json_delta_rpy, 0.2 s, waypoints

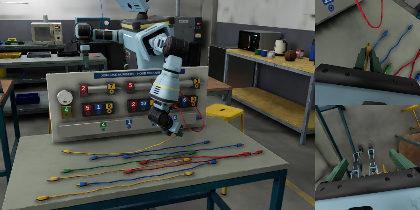R 346 -120 327, 0 0 -100, 0 -100 0, 110. L -11 549 76, -67 -37 -64, -48 87 1, 14. Base. Camera 574 1836 671, -33 -90 -30, -94 34 1

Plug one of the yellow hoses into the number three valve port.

{"right": {"position": {"x": -0.2, "y": 0.4, "z": -0.1}}, "left": {"position": {"x": -2.6, "y": 36.6, "z": 32.9}, "rotation": {"roll": -0.1, "pitch": 0.5, "yaw": 7.6}, "grip": 0.00}, "base": {"forward": 0.0, "left": 0.1, "turn_left": 0.0}}
